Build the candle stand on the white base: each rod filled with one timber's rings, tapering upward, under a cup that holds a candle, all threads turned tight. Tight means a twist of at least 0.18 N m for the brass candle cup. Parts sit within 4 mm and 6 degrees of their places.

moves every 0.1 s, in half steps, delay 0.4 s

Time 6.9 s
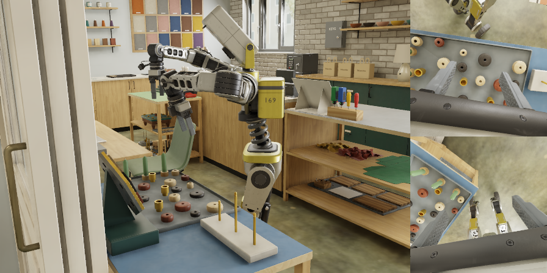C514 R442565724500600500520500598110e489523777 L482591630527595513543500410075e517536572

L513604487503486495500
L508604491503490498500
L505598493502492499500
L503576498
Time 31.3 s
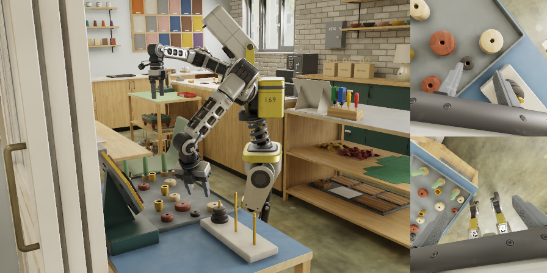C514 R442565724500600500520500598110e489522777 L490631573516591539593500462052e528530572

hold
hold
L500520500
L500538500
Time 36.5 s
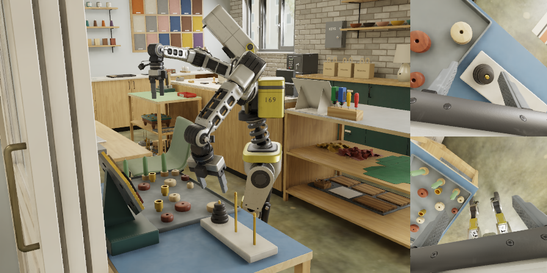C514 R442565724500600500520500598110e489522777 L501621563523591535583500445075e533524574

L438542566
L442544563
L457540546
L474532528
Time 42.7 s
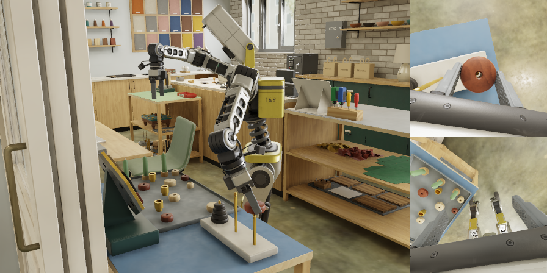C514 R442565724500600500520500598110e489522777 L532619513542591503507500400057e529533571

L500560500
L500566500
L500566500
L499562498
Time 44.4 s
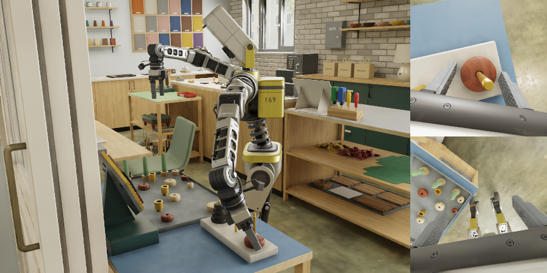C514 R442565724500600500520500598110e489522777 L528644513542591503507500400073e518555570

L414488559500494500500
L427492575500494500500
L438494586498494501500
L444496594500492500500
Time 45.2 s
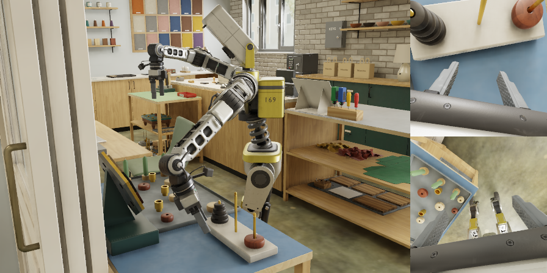C514 R442565724500600500520500598110e489522777 L495638529542591505512500401067e517553570

L447500598503492500500
L447500598503492500500
L447498598500490500500
L447498598500490500500
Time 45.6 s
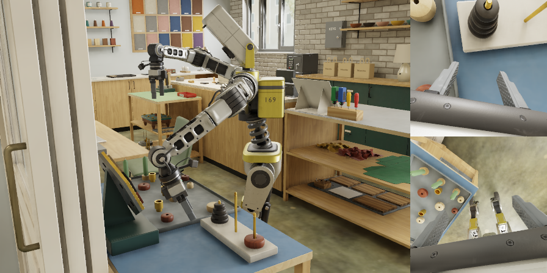C514 R442565724500600500520500598110e489522777 L483638550542591507518499402067e518551570

L448498596500492500500
L448500596502492499500
L448500596502492499500
L447498598501492502500
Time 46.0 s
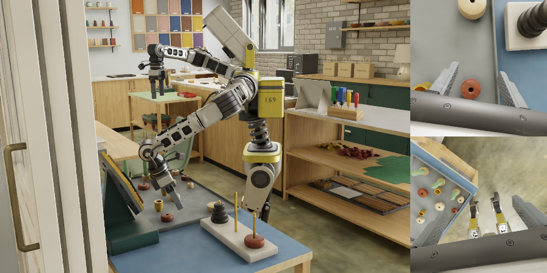C514 R442565724500600500520500598110e489522777 L472637572541591510524500403067e513554571

L447498598501492502500
L447498598500490500500e443518532
L446500596500490500500
L446498596500492500500
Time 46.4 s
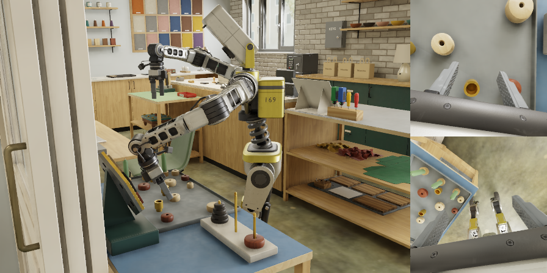C514 R442565724500600500520500598110e489522777 L461637593541590512530500405067e504559574

L448498596500492500500
L447498595501492502500
L447502595501492502500
L449504591500492500500
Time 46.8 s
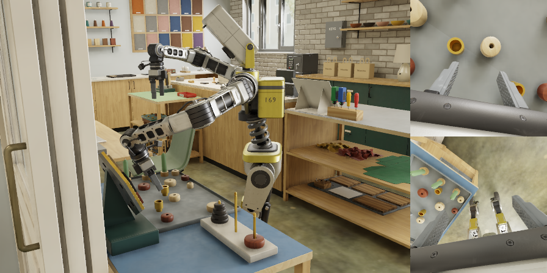C514 R442565724500600500520500598110e489522777 L448637616540591515537500407067e488564584

L461512571500494500500
L476516544e474506535
L490514520501498502500
hold
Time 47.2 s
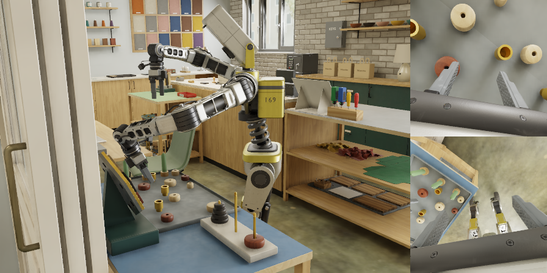C514 R442565724500600500520500598110e489522777 L437637637539591518542500409067e476569597

L500500500
hold
L499504498
L499524498
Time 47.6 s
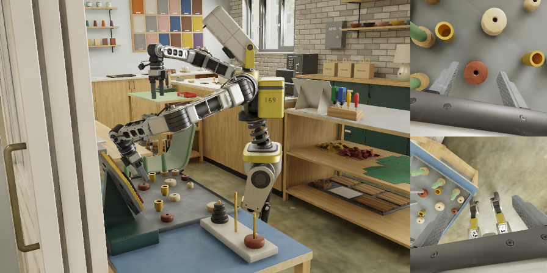C514 R442565724500600500520500598110e489523777 L433639646538591519545500411067e472570602

L500544500
L500550500
L500542500
L500524500
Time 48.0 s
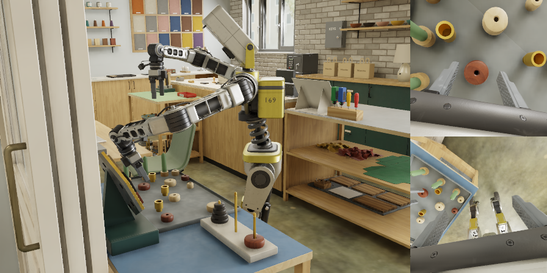C514 R442565724500600500520500598110e489523777 L432640646538591519545500411067e473570602

hold
hold
L500500500500500500477
hold
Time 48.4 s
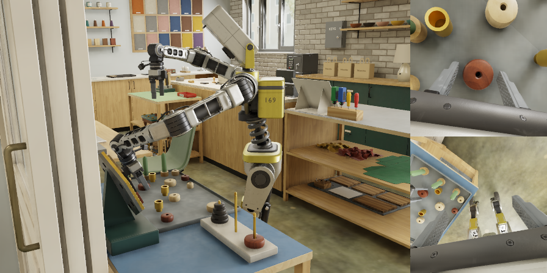C514 R442565724500600500520500598110e489523777 L432649646538591519545500411067e472574605

hold
hold
hold
hold
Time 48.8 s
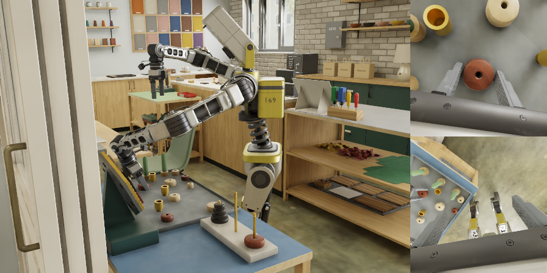C514 R442565724500600500520500598110e489523777 L432650646538591519545500411050e472575605

L505476496
L509450488500502500500
L523436462500504500500
L539438436500506500500
L551454417500506500500
L557470410502508499500
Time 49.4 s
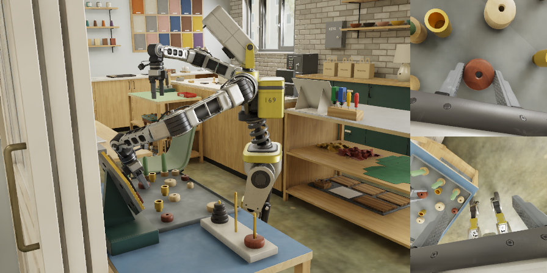C514 R442565724500600500520500598110e489523777 L433646645538591519545500410050e472574604

L560480408500508497500e561466442
L560484405499508498500
L560484405500508500500
L560486405499508498500
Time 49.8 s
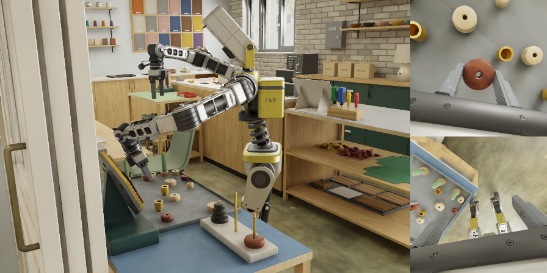C514 R442565724500600500520500598110e489523777 L442635631538591517541500409050e481567591

L558486406499508498500
L558484406500508500500
L560484405500508500500
L560484405499508498500
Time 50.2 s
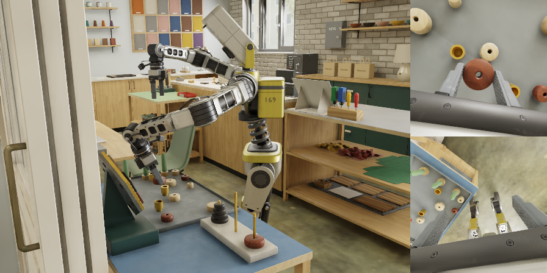C514 R442565724500600500520500598110e489522777 L456631607539591515534500406050e499559577

L560486405499508498500
L558486406500508500500
L558484406500508500500
L558484406500508500500
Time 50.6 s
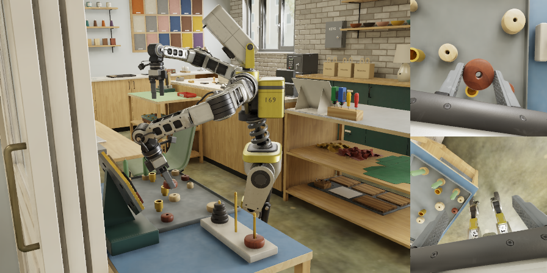C514 R442565724500600500520500598110e489522777 L467628589540591513529500404050e510554572

L560484405499508498500
L560484405499508498500e537488499
L560486405500508500500
L557486404500508500500
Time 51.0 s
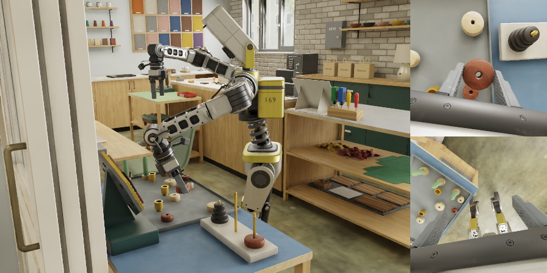C514 R442565724500600500520500598110e489522777 L480625569541591510524500403050e522548569

L558484406498510501500
L558484406497510500500
L560484405499508498500
L560486408500508500500
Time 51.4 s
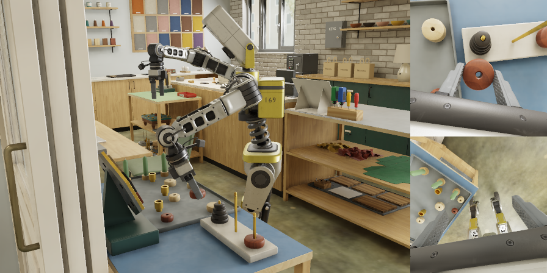C514 R442565724500600500520500598110e489523777 L494621545542591508518501402050e532544569

L565486411500508500500
L574486422500508500500
L589490448499506498500
L596496476
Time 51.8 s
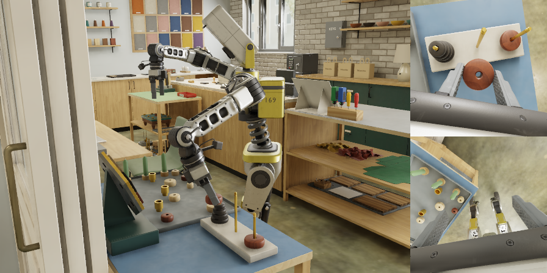C514 R442565724500600500520500598110e489523777 L505618527542591506512500401050e533543569

L579508494498502501500
L550516502
L522514503
hold
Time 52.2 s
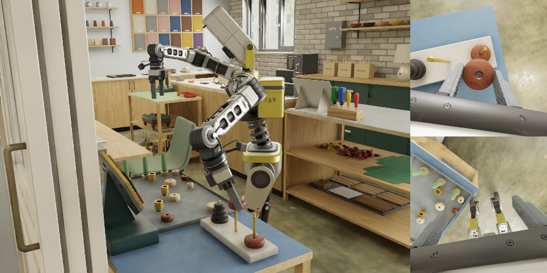C514 R442565724500600500520500598110e489523777 L522616513543590503508500400050e534544569

L500500500
hold
L500500500
L500506500
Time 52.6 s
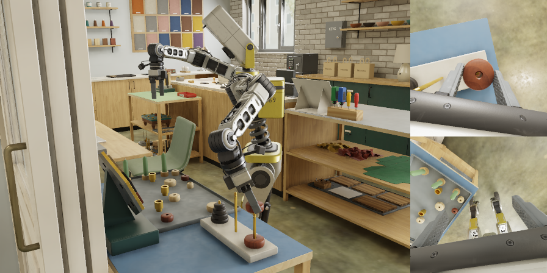C514 R442565724500600500520500598110e489523777 L532618513542591503507500400050e541542570

L500510500
L498514501
L498518501
L500526500
L502534499
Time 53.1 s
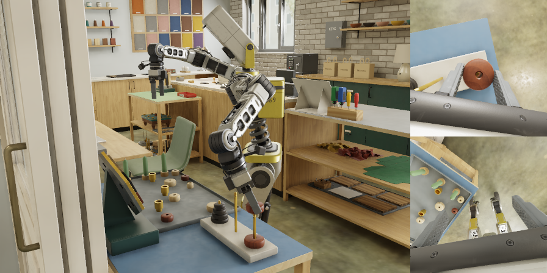C514 R442565724500600500520500598110e489523777 L532619513542591503507500400050e541542570

L500544500
L498552501
L500552500
L499546498
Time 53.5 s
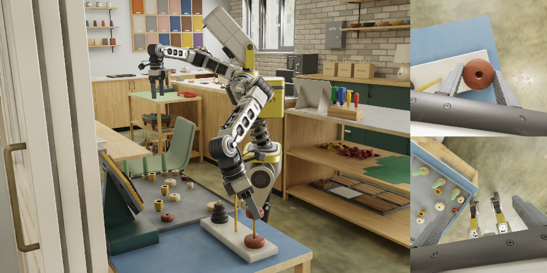C514 R442565724500600500520500598110e489523777 L532624513542591503507500400050e540544570

L499536498
L500526500500500500516
hold
L500504500
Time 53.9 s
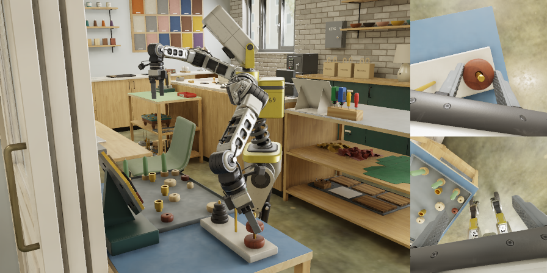C514 R442565724500600500520500598110e489523777 L532636513542591503507500400050e534550569

hold
hold
hold
L489482499
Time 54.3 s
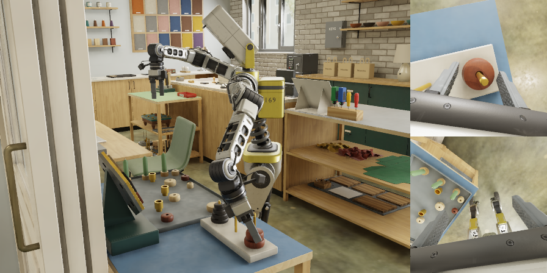C514 R442565724500600500520500598110e489523777 L532639513542591503507500400066e532552569

L473462498
L455444505
L439436512
L427444527
L421464542500500500494
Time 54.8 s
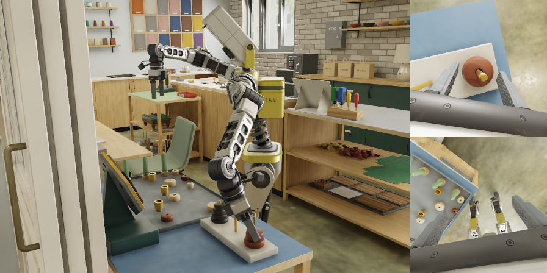C514 R442565724500600500520500598110e489523777 L530637513542591503507500400066e532552569

L420488557e499502498
L424506565e492506499
L425516569
L427520572
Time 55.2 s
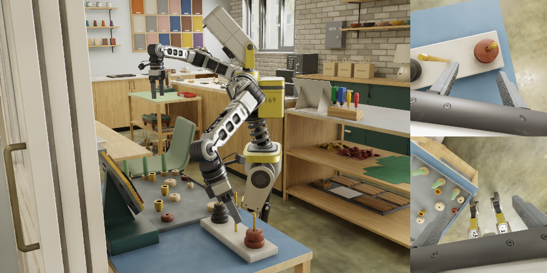C514 R442565724500600500520500598110e489523777 L517625517542591503507500400066e533547569

L429520571
L429520571
L427520570
L427520570
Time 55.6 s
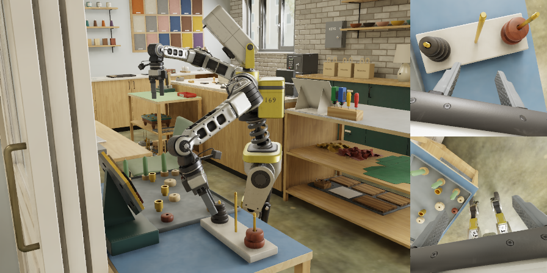C514 R442565724500600500520500598110e489523777 L500626531542591502507500400060e531547569

L427520570
L429522571
L430524570
L434524565
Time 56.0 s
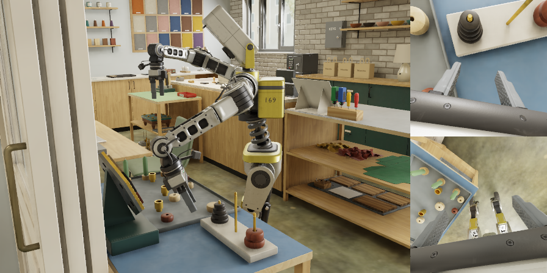C514 R442565724500600500520500598110e489523777 L485630546542591503507500400060e524549569

L450526547
L469526529
L487516513
hold
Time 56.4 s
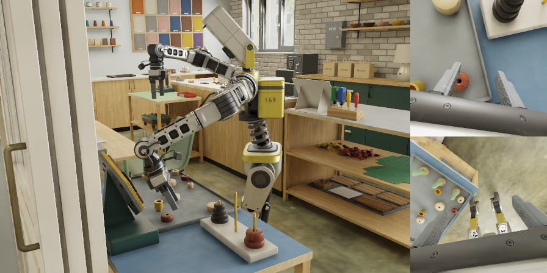C514 R442565724500600500520500598110e489523777 L470635562542591503507500400060e512554571

hold
L500524500
L500546500
L500550500
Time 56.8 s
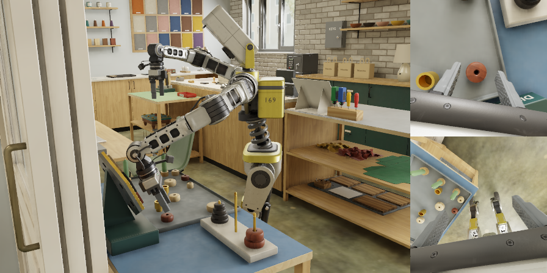C514 R442565724500600500520500598110e489523777 L464639567542591503507500400060e505557574

L500540500
L500524500
hold
hold
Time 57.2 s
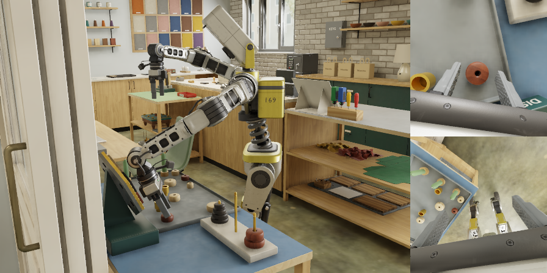C514 R442565724500600500520500598110e489523777 L464647567542591503507500400060e502560575

L502500499500500500476
hold
hold
hold
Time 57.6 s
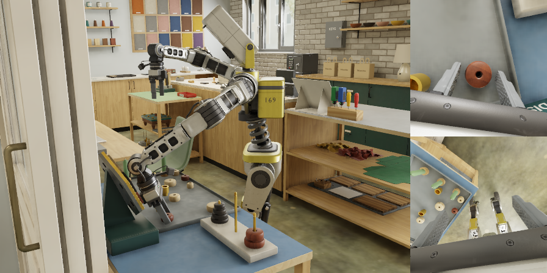C514 R442565724500600500520500598110e489523777 L464650567542591503507500400060e501561576

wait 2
L507480492
L516460482
L534450463
L552450447
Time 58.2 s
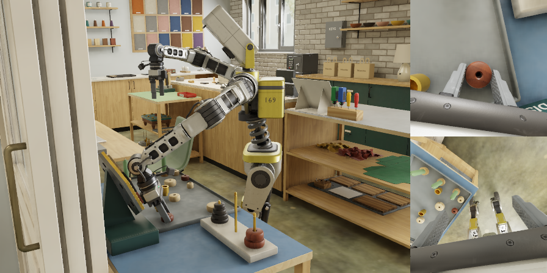C514 R442565724500600500520500598110e489523777 L464650567542591503507500400042e501561576

L562454434
L566460428
L567462427
L567462427e548482490
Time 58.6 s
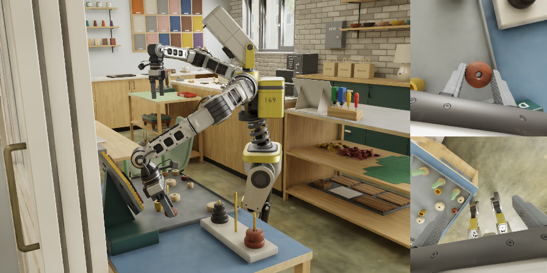C514 R442565724500600500520500598110e489523777 L471640560542591503507500400042e510556572

L567464427e545488493
L567464430
L567464430
L567464427
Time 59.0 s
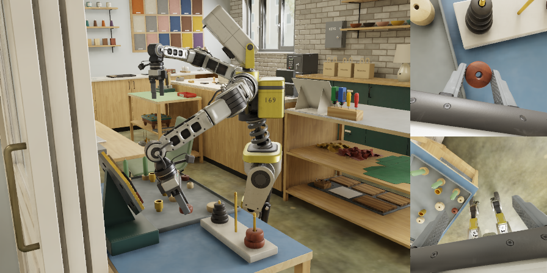C514 R442565724500600500520500598110e489523777 L485632544542591503507500400042e521550569

L567464427
L569464429
L575468436499500498500
L582472449
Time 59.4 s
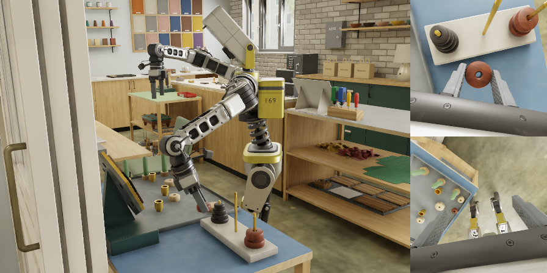C514 R442565724500600500520500598110e489523777 L498625530542591503507500400042e527548569

L592482468
L594492487e562486505
L573506499
L544516504
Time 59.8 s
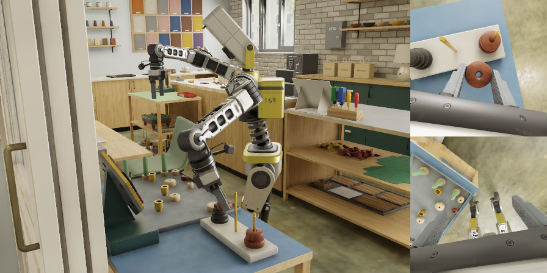C514 R442565724500600500520500598110e489523777 L513618516542591503507500400042e531546569

L518514501
hold
L500500500
hold
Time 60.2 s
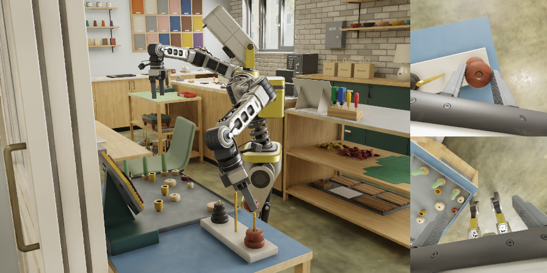C514 R442565724500600500520500598110e489522777 L531617513542591503507500400042e542544570

hold
L500504500
L500510500
L500516500
L500520500
L500526500
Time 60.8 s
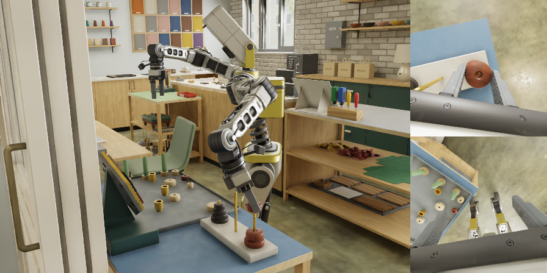C514 R442565724500600500520500598110e489522777 L532618513542591503507500400042e543544570

L498534501
L500542500
L499546498
L499538498
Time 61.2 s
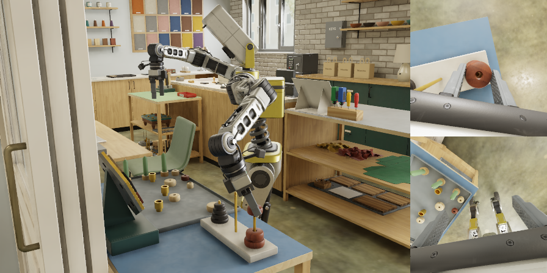C514 R442565724500600500520500598110e489522777 L532621513542591503507500400042e542545570

L500528500500500500515
L500514500
L500504500
hold
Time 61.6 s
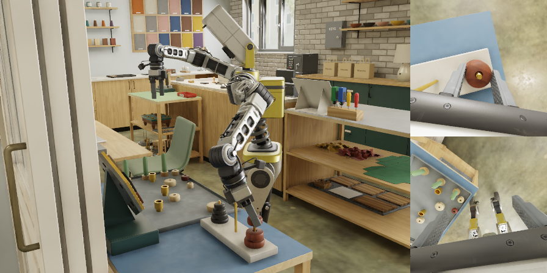C514 R442565724500600500520500598110e489522777 L532630513542591503507500400042e539549569

hold
hold
L477494500
L452488497
L424484496
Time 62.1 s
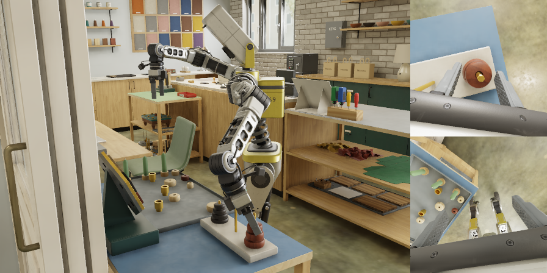C514 R442565724500600500520500598110e489522777 L532634513542591503507500400057e537551569

L407480502
L403482522500498500500
L412486546500496500495
L431494571500494500500
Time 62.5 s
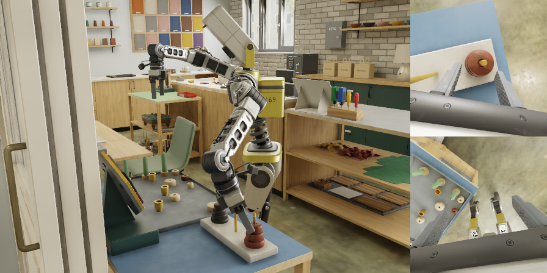C514 R442565724500600500520500598110e489522777 L525632512542591503507500400057e534551569

L452498588500494500500
L468502599500492500500
L476504605500492500500e543496500
L480506607501492502500
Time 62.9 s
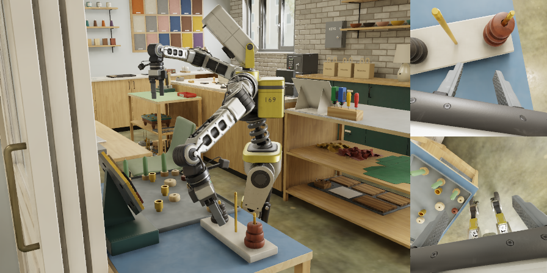C514 R442565724500600500520500598110e489522777 L505629519542591504509500400052e525552569

L480506607503492500500
L481506609502492499500
L480508607502492499500
L480508607503492500500
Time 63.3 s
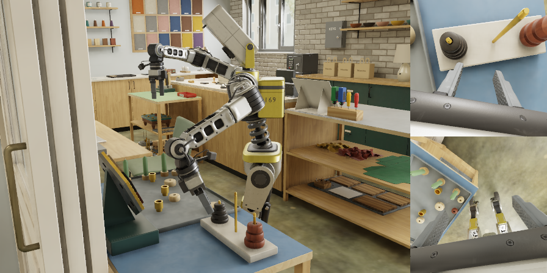C514 R442565724500600500520500598110e489522777 L499629541542591505514499401052e533550569

L480506607503492500500
L480506607501490502500e486510498
L479506606501490502500
L479506606502492499500
